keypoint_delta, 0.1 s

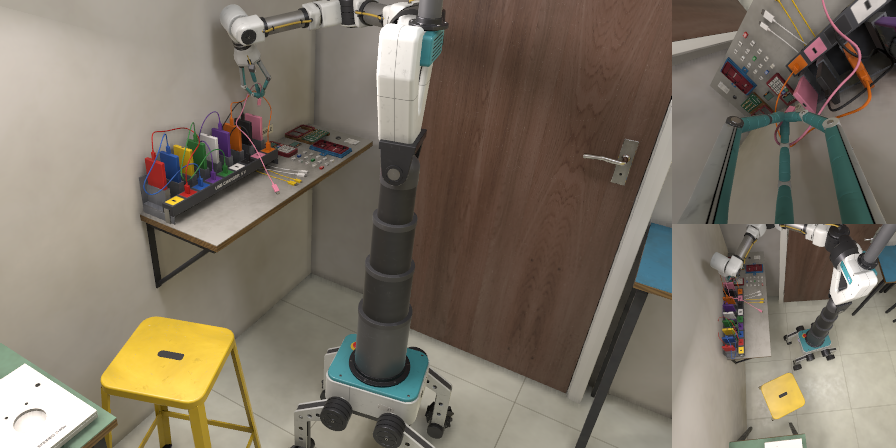R -235 650 1908, 18 90 39, -97 9 24, 0, tips 0 -4 201, 3 4 201, -5 5 201. Base. Camera 1737, 2 52 85, 100 -4 0

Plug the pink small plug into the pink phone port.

R477515517504499502494499505t500512495i488491494m512491494 B500500500
